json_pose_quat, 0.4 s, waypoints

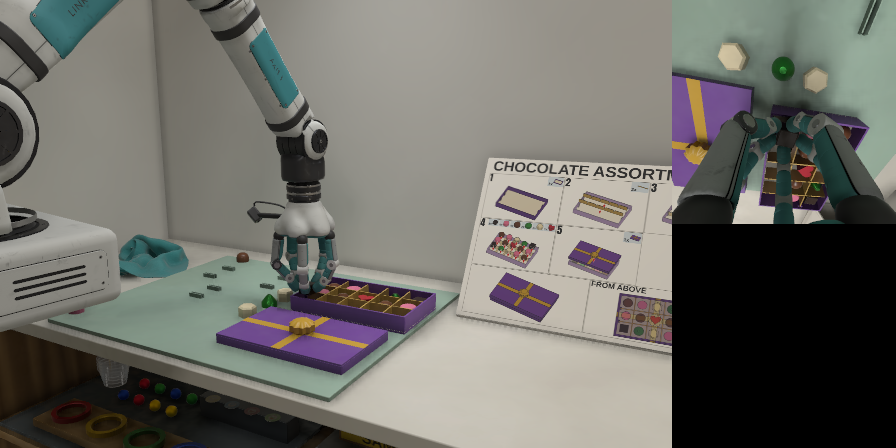R 597 28 60, 0 0 -100, 83 -56 0, 25, tips 0 -19 146, 18 -6 147, 13 19 146, -12 16 147, -17 -6 146. Base. Camera -185 -714 401, 74 64 -21, 65 -76 -1
{"arm": {"position": [0.597, 0.028, 0.060], "rotation": [0.002, 0.884, 0.468, 0.001], "gripper": 0.025, "thumb": [0.000, -0.019, 0.146], "index": [0.018, -0.006, 0.147], "middle": [0.013, 0.019, 0.146], "ring": [-0.012, 0.016, 0.147], "little": [-0.017, -0.006, 0.146]}, "base": [0.000, 0.000, 0.000]}

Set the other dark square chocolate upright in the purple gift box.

{"arm": {"position": [0.597, 0.028, 0.054], "rotation": [0.002, 0.883, 0.470, 0.001], "gripper": 0.010, "thumb": [0.000, -0.014, 0.144], "index": [0.008, -0.002, 0.142], "middle": [0.008, 0.011, 0.142], "ring": [-0.005, 0.009, 0.143], "little": [-0.011, -0.002, 0.143]}}
